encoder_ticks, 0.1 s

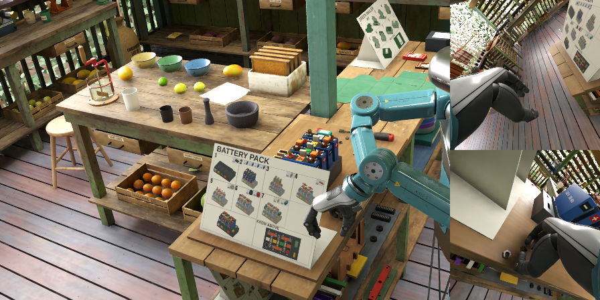R joints 97 2 -113 103 57 -96 138, 445 -13 867, 1 -1 -100, 85 -53 1, 12, tips 18 27 106, 18 66 107, 6 43 74. L joints 6 106 29 106 99 -76 24, 449 431 1195, 0 0 -100, -100 -1 0, 43, tips 15 -18 125, 21 -76 126, 5 -76 126. Torso joints 288. Base. Camera 372 1424 2036, 25 -82 -51, -97 -22 -12
3150,2073,763,3216,2702,961,3619,12,18,27,106,18,66,107,6,43,74,2115,3251,2383,3249,3170,1178,2318,43,15,-18,125,21,-76,126,5,-76,126,288,0,0,2048

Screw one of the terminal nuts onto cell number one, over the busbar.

3150,2073,763,3215,2702,961,3619,7,18,32,106,19,62,107,6,43,74,2115,3251,2383,3248,3171,1178,2318,43,15,-18,125,21,-76,126,5,-76,126,288,0,0,2048
